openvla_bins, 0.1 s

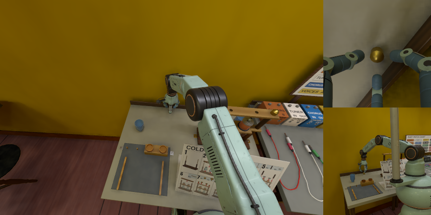R 61 6 922, 0 62 79, 10 -78 61, 45, tips 0 -31 146, 26 15 146, -26 15 146. Base. Head 6 52. Camera 1516, 0 -62 -79

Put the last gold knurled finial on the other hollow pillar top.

128 132 133 128 128 128 70 128 130 128 126 127 128 129 127 128 128 128 128 128 128
